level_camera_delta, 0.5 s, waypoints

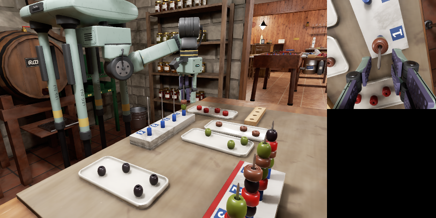R 90 186 752, 0 100 0, -60 0 80, 32. Base. Camera 291, -1 29 96, 100 3 0

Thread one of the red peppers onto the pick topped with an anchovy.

R586538581
